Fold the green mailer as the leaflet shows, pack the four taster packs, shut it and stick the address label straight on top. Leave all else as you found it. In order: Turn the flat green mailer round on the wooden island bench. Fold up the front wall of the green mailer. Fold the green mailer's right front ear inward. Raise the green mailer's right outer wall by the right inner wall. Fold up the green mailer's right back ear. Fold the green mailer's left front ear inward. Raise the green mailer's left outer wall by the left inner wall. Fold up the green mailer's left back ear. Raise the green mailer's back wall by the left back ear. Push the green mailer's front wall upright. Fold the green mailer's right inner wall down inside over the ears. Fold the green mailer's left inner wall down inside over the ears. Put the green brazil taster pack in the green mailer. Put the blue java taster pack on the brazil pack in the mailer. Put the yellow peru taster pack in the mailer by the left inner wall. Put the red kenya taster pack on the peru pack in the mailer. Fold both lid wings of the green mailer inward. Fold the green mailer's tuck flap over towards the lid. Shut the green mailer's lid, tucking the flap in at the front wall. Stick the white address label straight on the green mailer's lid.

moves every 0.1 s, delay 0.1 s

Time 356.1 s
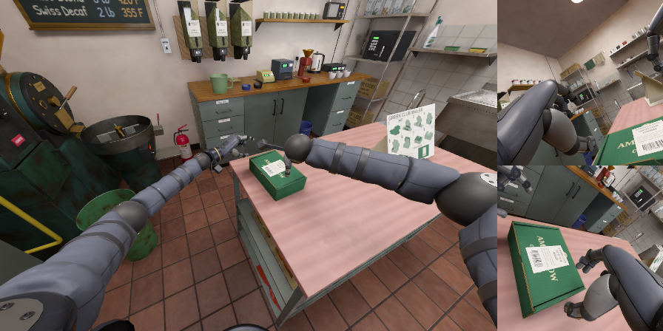C540 R537603372505598517529483594060t515509624i523584626m506585626r490541566l479539559e594555293 L499605407577547543466587465040t514490624i515416626m506456574r490460566l478461560e419598310

hold
hold
hold
hold
hold
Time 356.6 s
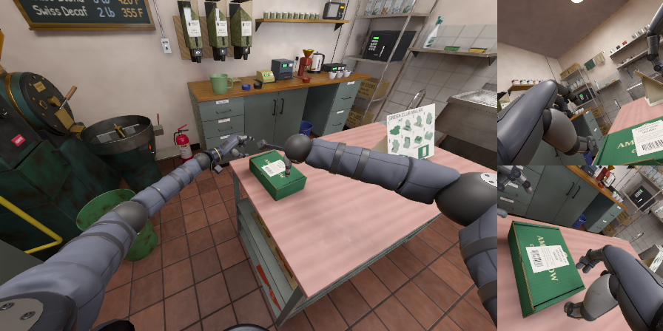C540 R537603371505598517529483594060t515509624i523584626m506585626r490541566l479539559e594555293 L499605407577547543466587465040t514490624i515416626m506456574r490460566l478461560e419598310

done
